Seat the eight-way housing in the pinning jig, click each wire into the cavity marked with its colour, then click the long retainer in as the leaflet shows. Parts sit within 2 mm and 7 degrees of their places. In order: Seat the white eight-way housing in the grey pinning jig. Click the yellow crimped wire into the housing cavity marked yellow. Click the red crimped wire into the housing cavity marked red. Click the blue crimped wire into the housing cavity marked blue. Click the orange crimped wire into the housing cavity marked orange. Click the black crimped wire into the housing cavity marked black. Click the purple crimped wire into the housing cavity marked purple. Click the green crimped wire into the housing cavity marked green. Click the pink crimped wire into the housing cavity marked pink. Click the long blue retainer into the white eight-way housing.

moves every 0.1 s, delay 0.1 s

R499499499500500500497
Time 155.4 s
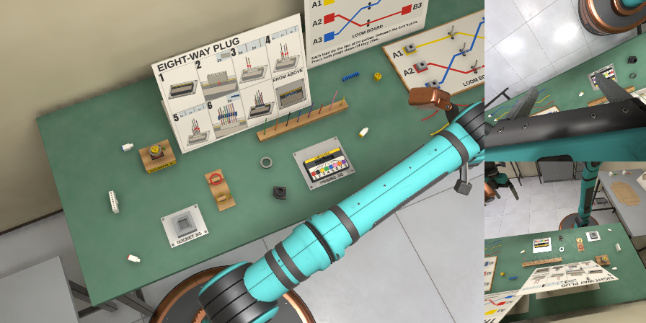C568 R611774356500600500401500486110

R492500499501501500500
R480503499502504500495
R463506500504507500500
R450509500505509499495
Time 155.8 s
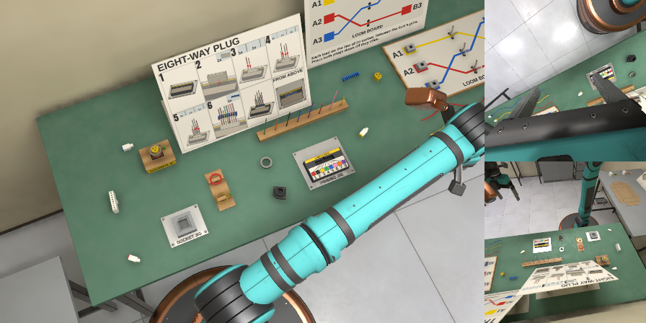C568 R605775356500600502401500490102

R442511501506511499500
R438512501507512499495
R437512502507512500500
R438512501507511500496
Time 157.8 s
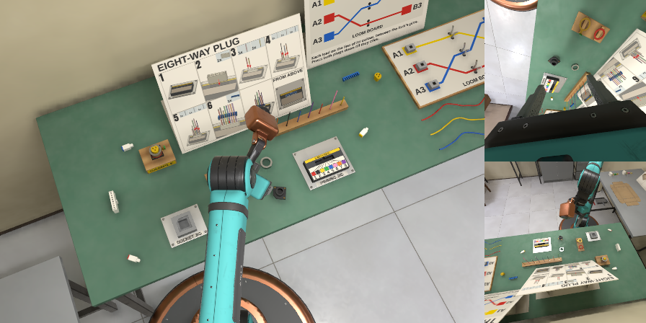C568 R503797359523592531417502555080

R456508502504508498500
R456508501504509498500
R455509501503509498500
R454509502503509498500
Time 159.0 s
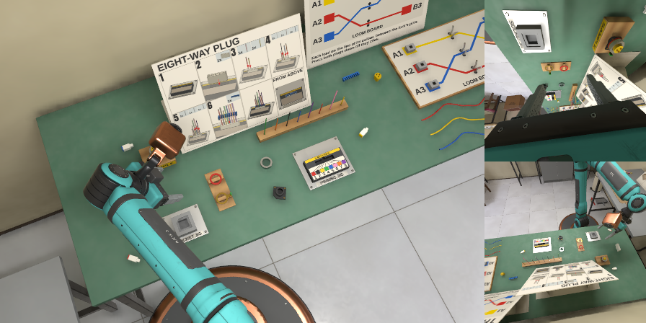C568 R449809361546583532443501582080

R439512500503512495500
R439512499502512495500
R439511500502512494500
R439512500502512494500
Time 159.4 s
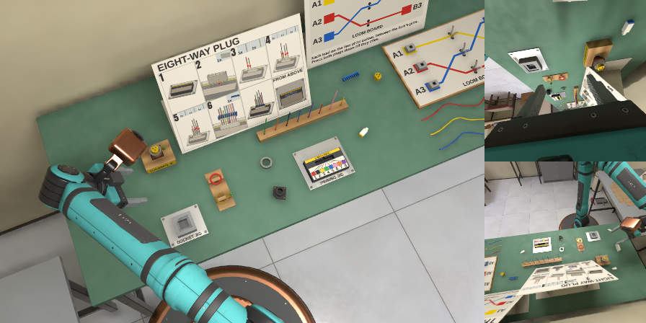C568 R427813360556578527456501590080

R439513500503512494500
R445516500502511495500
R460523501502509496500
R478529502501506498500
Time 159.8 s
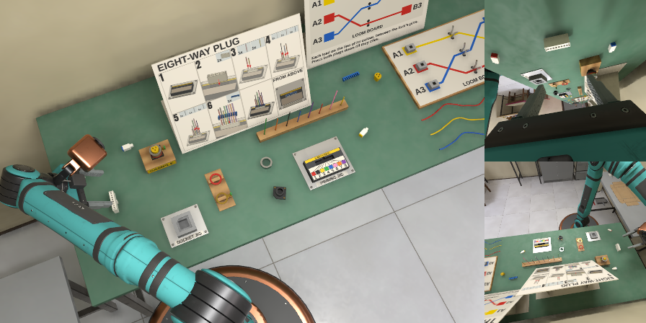C568 R407819361564573522468500595080

R495530503500504499500
R504525503
R505515502
R503505500
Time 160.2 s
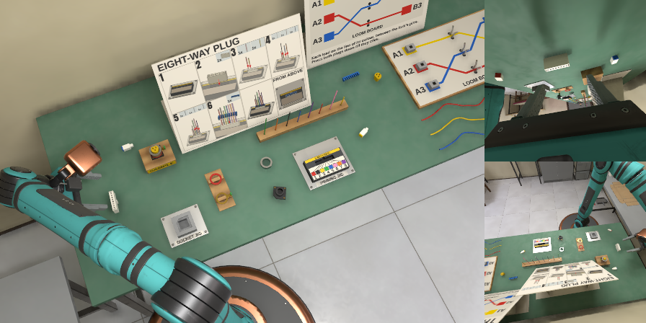C568 R406829362566573519472500596080

hold
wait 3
R502498499
hold
hold
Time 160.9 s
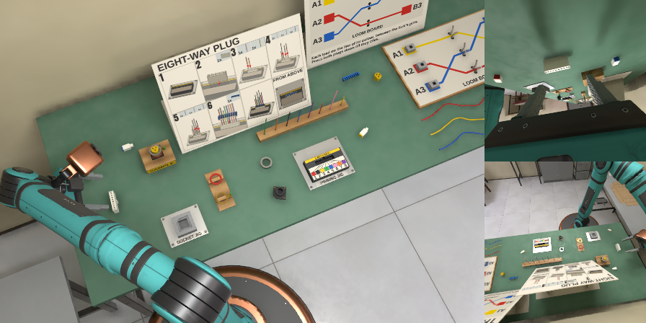C568 R407829362566573519472500596080

hold
R506506495501499500500
R510513492
R512519492500498500500
R511520496
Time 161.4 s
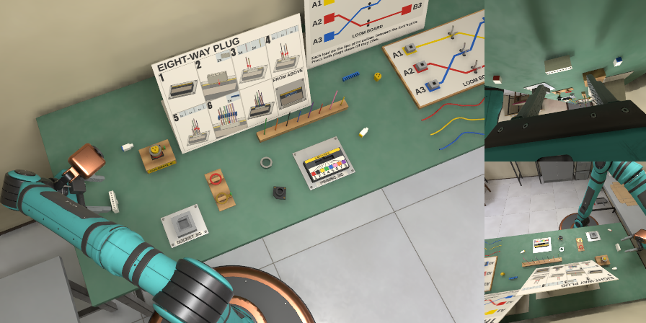C568 R409832360566572521471500596080

R508520499
R507517500
R504510500
R503504499
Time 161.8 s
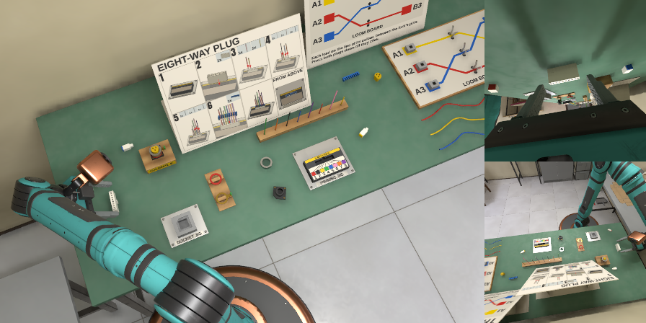C568 R411839360566573521470500595080

hold
R501499499500500500489
hold
hold
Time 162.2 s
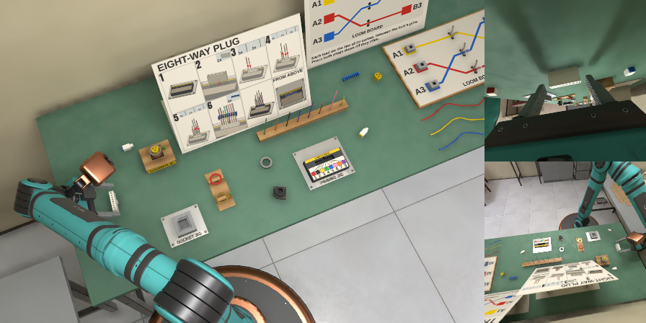C568 R412840360566573521470500595069

hold
R501499499500500500494
hold
R501499499500500500485
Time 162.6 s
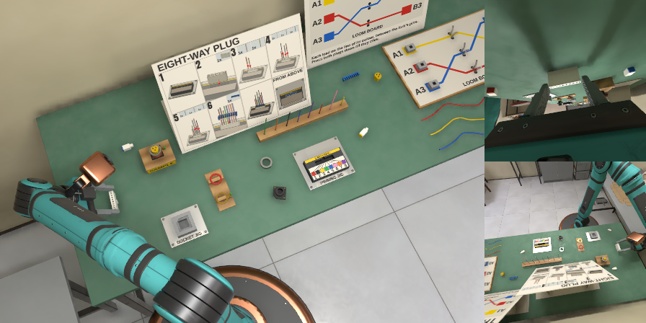C568 R412840360566572521470500595063

hold
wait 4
R501486500
R503473500
R517464504501495500500
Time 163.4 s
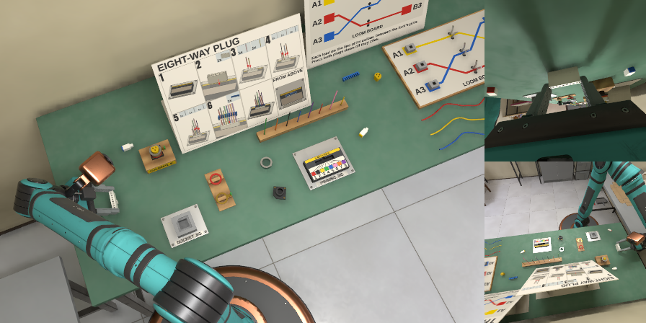C568 R412838360566572521470501595057

R534465508501489500500
R551472512501484500500
R558480514500482500500
R561487515501480500500
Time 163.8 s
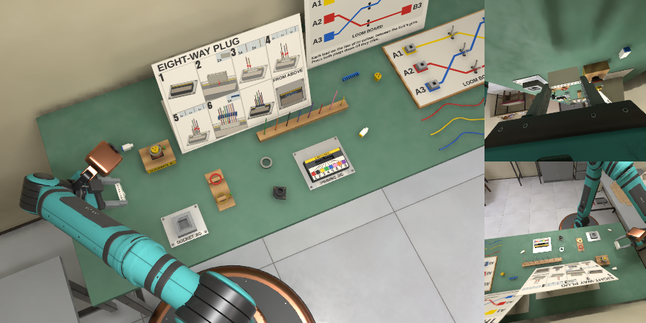C568 R424827363562573529457500590057

R562490515501480500500
R562490515501480500500
R562491515501480500500
R562492515501479500500
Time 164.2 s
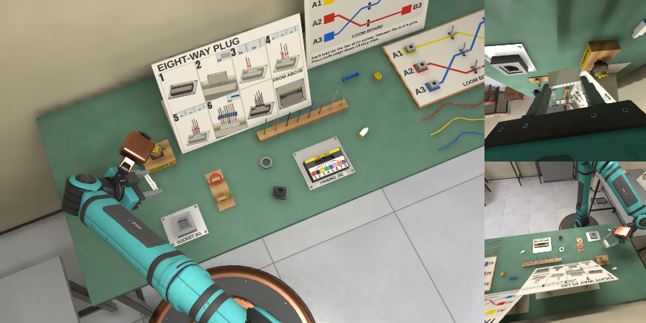C568 R446823369553573543437501577057

R562493514501479500500
R558495513501480500500
R554496512502482500500
R549497511502484500500
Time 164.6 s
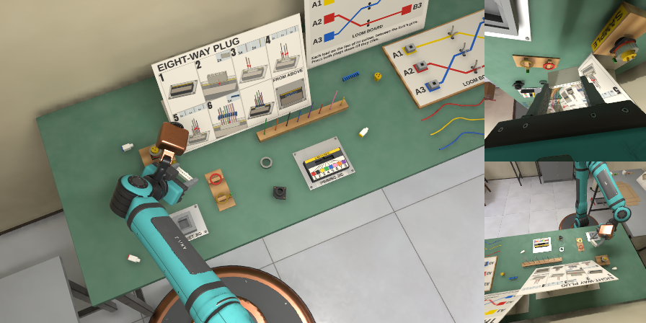C568 R468822374541573555419501559057

R546497510502485500500
R542499510501486499500
R540499509501486499500
R539500509501487500500
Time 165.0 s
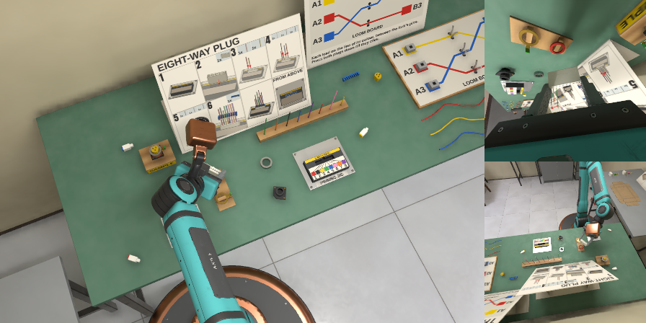C568 R484821378530573562410500543057

R539499508501487500500
R539499509501488500500
R538499509500488500500
R538500509500488500500
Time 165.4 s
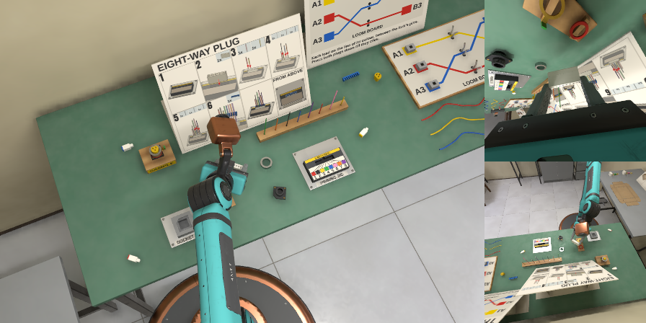C568 R498821381519573566404500528057

R539499509500488499500
R539499509501488499500
R539500509501488499500
R540501508500488500500
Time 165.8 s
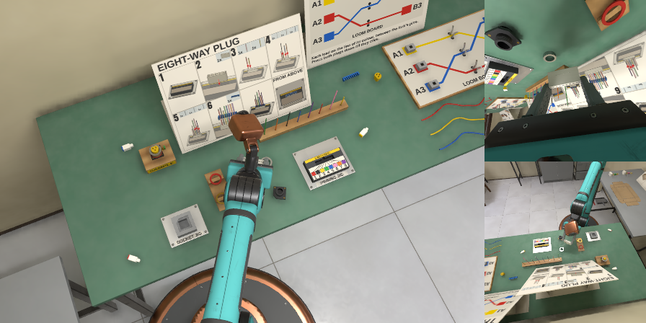C568 R511821385509573568401500513057

R543502509500487500500
R546501510500485500500
R550502511501483499500
R555503511500482499500
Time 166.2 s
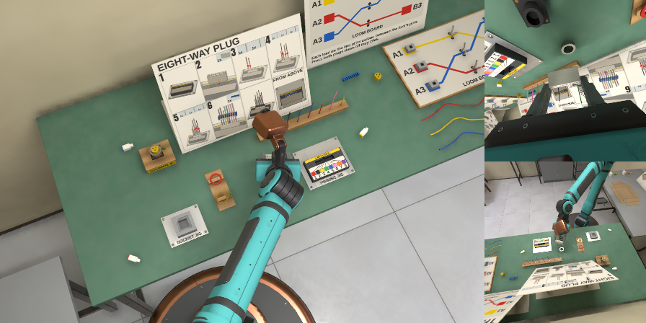C568 R525822387498572569400500498057

R559504512500481499500
R560505512500481500500
R554507510500482500500
R543512508500486500500
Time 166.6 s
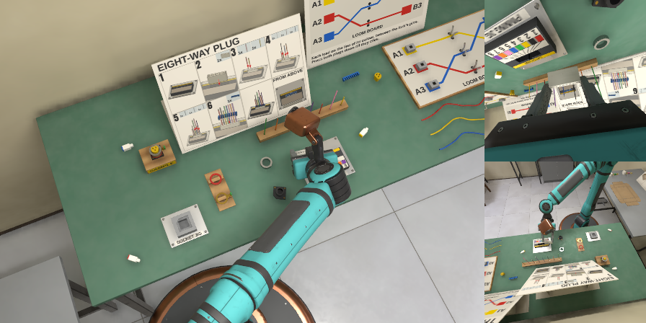C568 R545823392483572567403500475057

R528517505500491500500
R514521502500495500500
R505518500
R500510499
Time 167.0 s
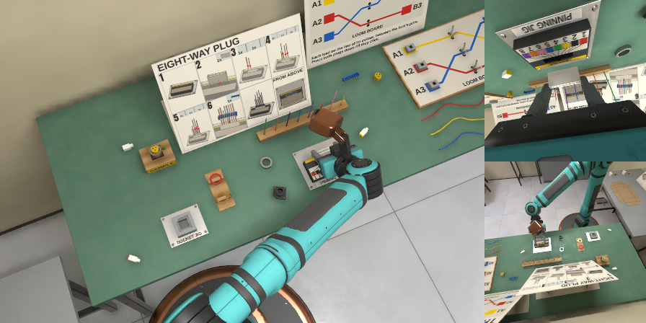C568 R558830394473572564408500461057

hold
hold
hold
hold
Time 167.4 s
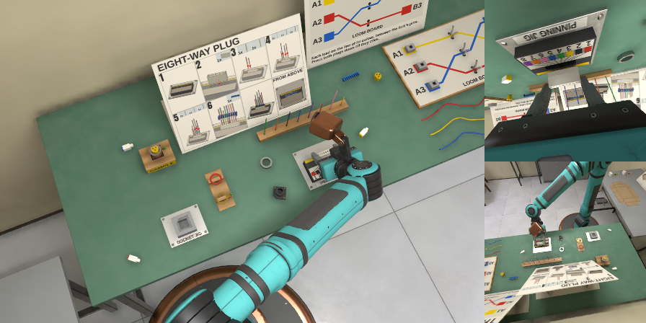C568 R558832394473572564408500461057

hold
hold
R498499499
hold
hold
R499498499
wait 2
R500499498
R502499496
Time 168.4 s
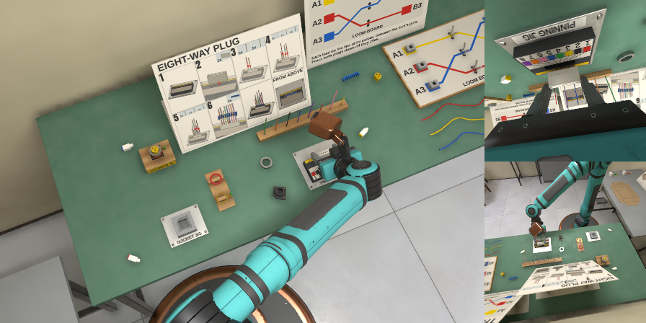C568 R557832394473572564408500461057

R503500494499500499500
R503500494
R502501496
R501502498
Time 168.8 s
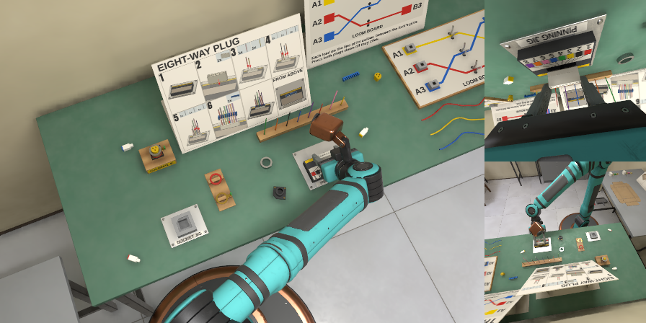C568 R558832393474573563408500461057

R500503499
R499503499
R499503499
R499504499
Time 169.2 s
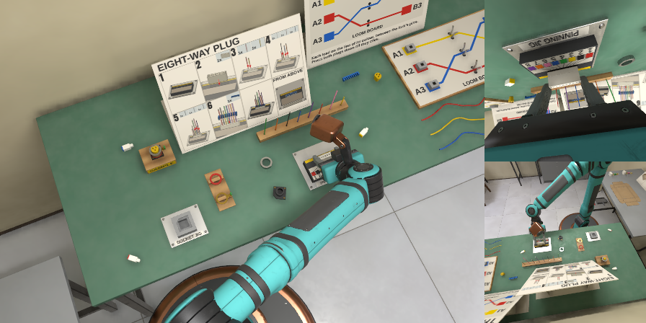C568 R559834393474573563408501461057

R499506499
R499507499
R499506499
R499505499
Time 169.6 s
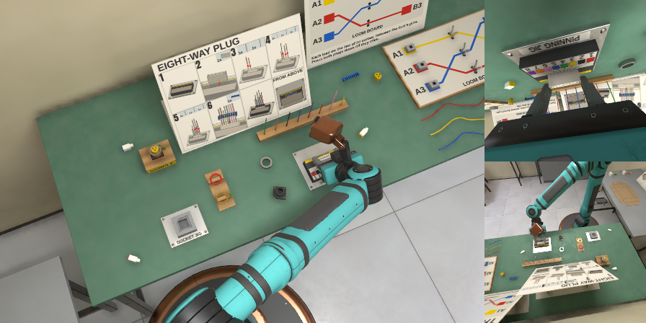C568 R559836393474573563408501461057

R499504499
R499503499
hold
hold
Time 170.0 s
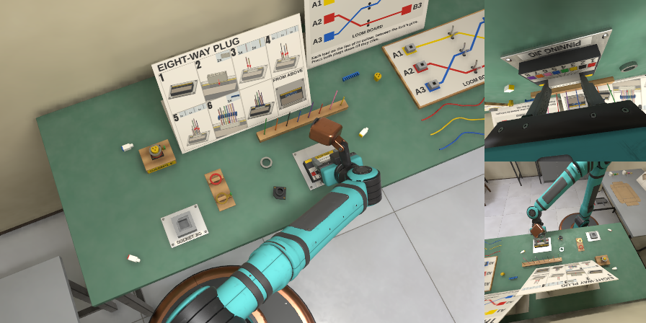C568 R559838392474573563408500461057

R499499499
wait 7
R499499499500500500514
hold
hold
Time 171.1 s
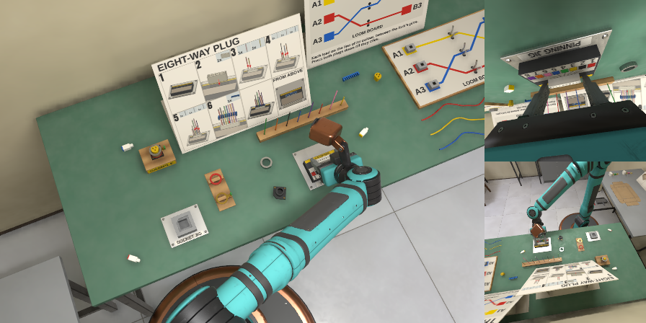C568 R559838392474573563408500461071

hold
R500498499
R500491498
R501479496501500500465
R505470502
R512468514501500500460
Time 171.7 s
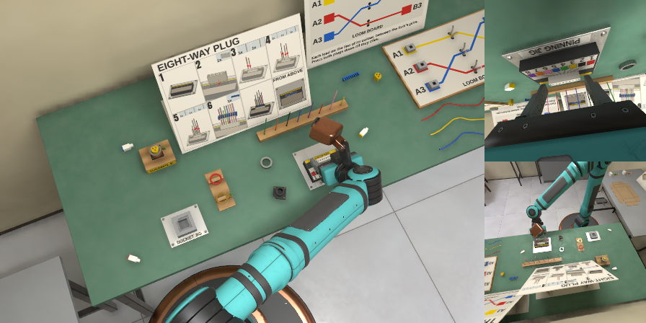C568 R559834392473573564408500461052

R520476532501500500473
R525486546
R528494554502500501500
R529497557
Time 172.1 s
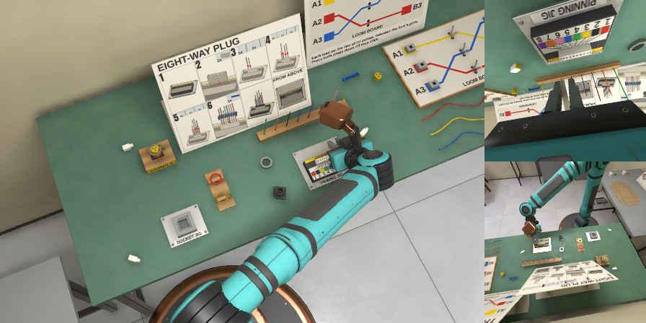C568 R566826404473572564408501461014

R526498555503500500500
R521498552
R512500546502500500500
R502503539
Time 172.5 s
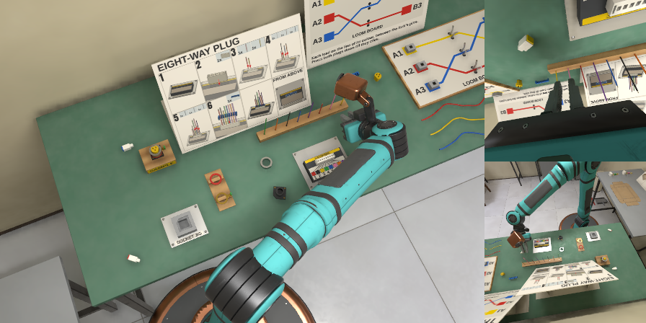C568 R576826424473571565408501461014

R494505532
R490505527
R491503519
R495501510501500500500
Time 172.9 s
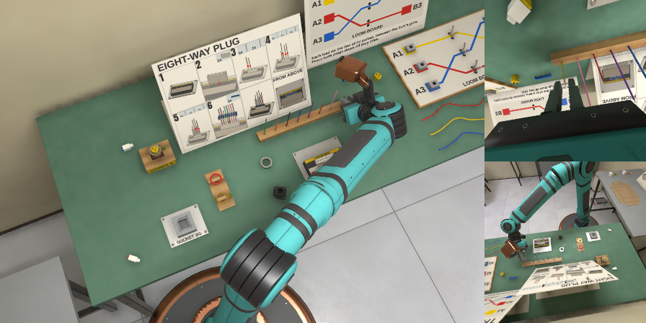C568 R574828436473570566408501461014

hold
hold
hold
R499499499500500500486
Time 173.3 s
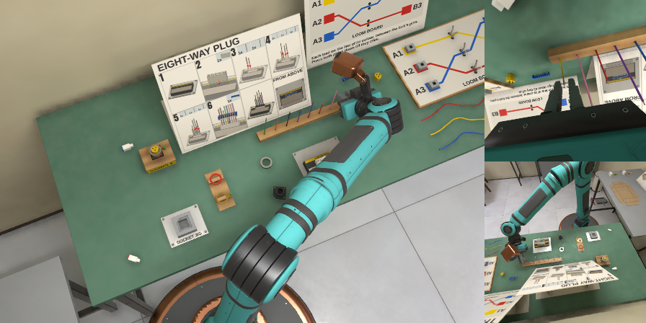C568 R573829438473570566408501461014

hold
hold
R499497499
R499494499
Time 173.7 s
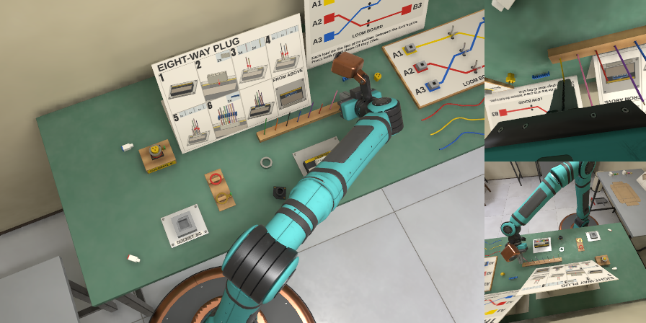C568 R573829438473570566408501461002

R499489499
R499486498
R499480498
R500475497
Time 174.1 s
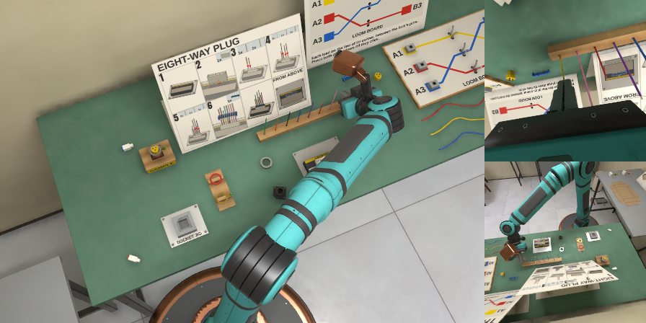C568 R573825437473570566408501461002

R497475487
R494480471
R484487458499500500500
R473492453498500499500
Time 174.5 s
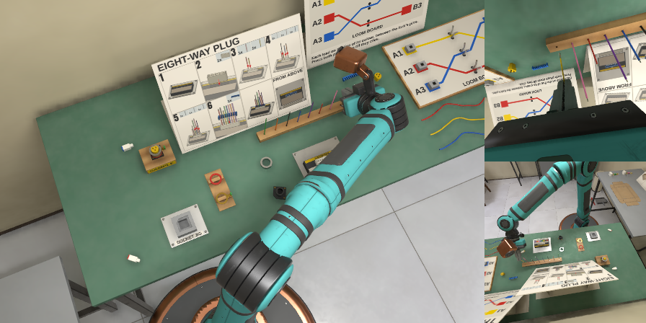C568 R572818432472570566408501461002

R465496453
R461497454498500499500
R464498454497500500500
R468498454
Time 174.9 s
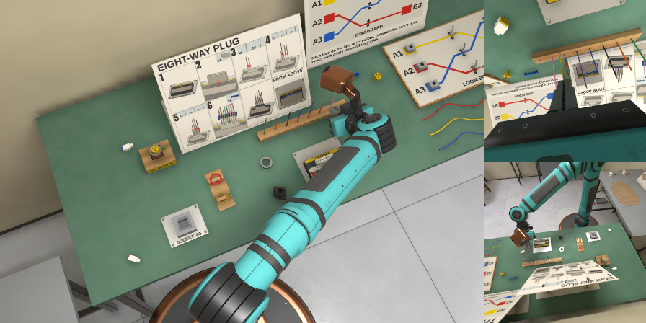C568 R560817415473572565408501461002

R479499454498500500500
R492499456
R503501462
R509502469
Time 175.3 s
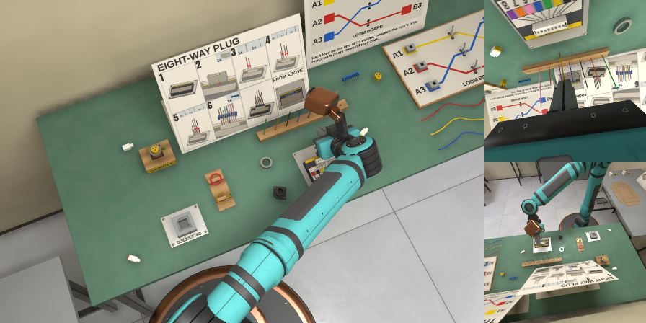C568 R554817399474573563408500461002

R508504478499499500500
R505506487
R501506495
hold
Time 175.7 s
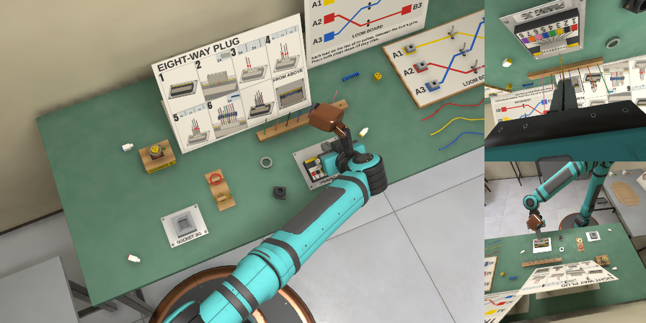C568 R556819392473573563408500460002

R499500499
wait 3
R500499499
R501500499
R501501499
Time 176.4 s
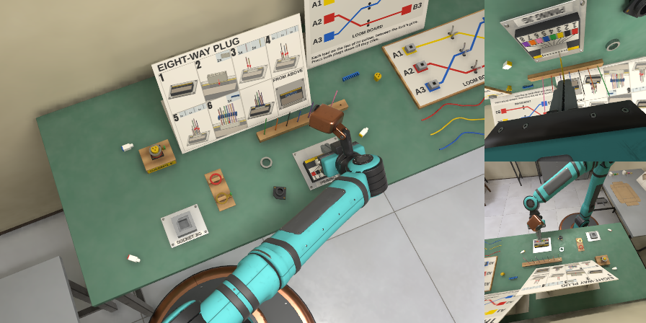C568 R556819392473573562408500460002

R500502499
R499503499
R499505499
R499505499
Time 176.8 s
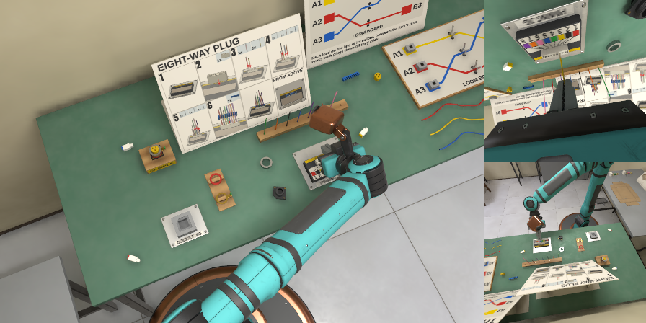C568 R556821392473573562408500460002

R499505499
R499505499
R499506499
R500506499
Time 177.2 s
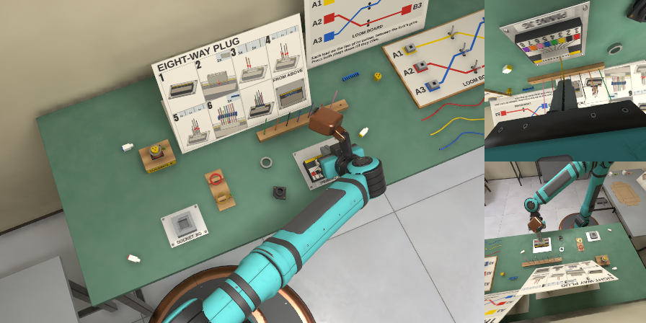C568 R556823392473573562408500460002

R500505499
R500503499
R499503499
R499501499
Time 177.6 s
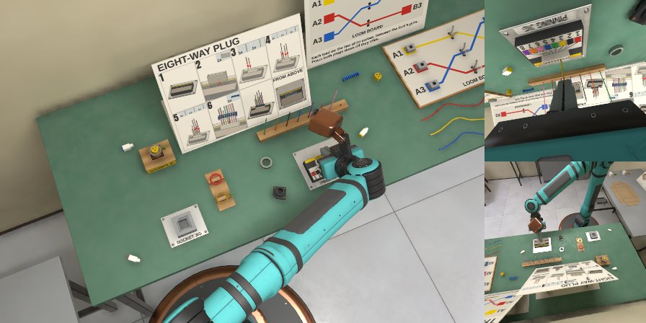C568 R556824392473573563408500460002

R499499499
R499496499
R499495499
hold
hold
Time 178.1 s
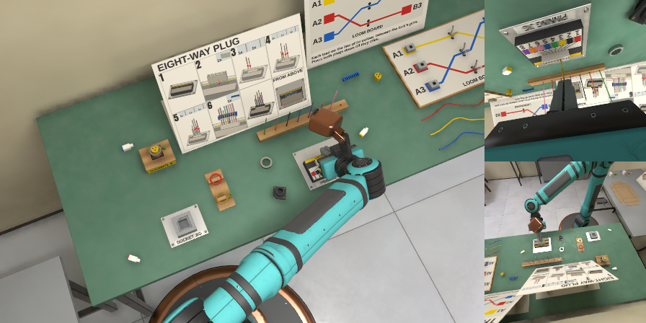C568 R556824392473573562408500460002

hold
R499500499
R499502499500500500514
R499502499500500500508
hold
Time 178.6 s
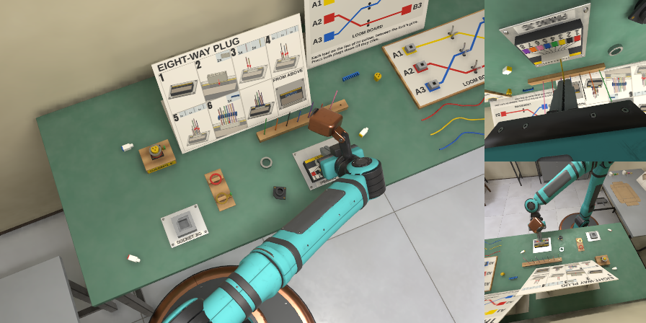C568 R556824392473573562408500460002

hold
hold
hold
R499498500
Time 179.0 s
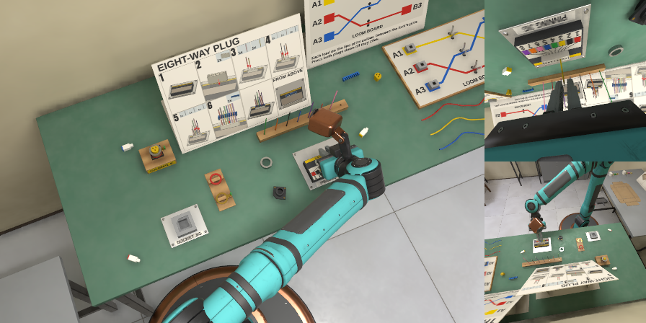C568 R556824392473573562408500460009

R497491505
R496484513
R499484525
R504491537502500500503
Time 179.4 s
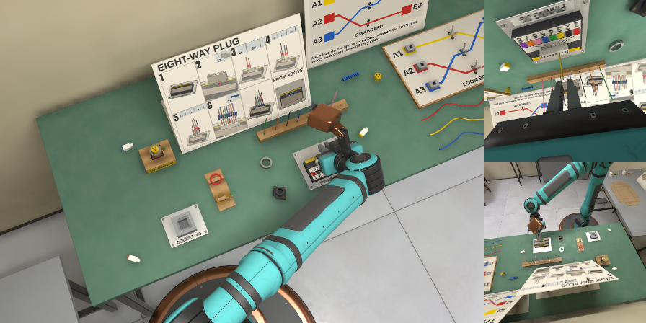C568 R555820396473574562408500460009

R510499547503500500500
R513503552504500501500
R510505550
R506506545503501500500
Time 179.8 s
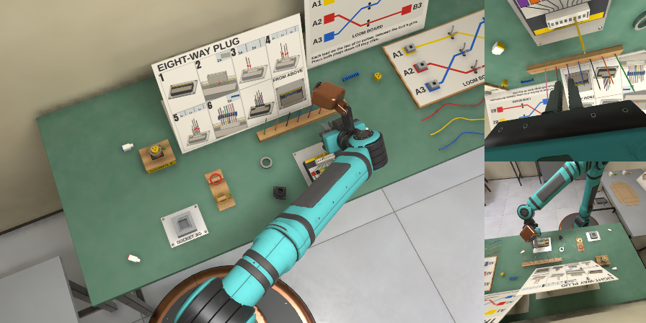C568 R560821414472572564408500460012

R499505538
R494506531502501500505
R491505526
R490505521501500500497
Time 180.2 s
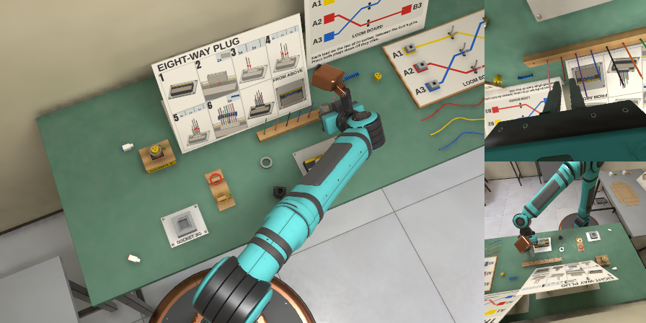C568 R559824427473570566408501461017

R493502513
R496500506
hold
hold
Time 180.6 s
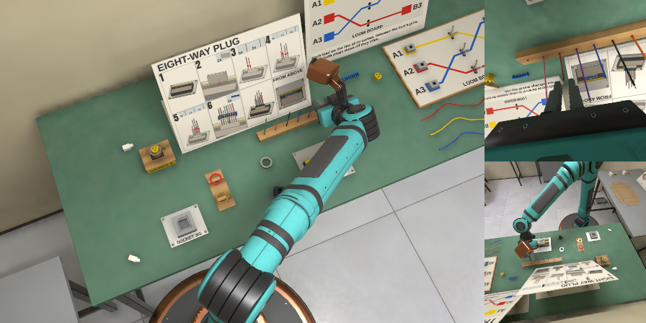C568 R557825431473570566408501461014

hold
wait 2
R499498498500500500486
hold
hold
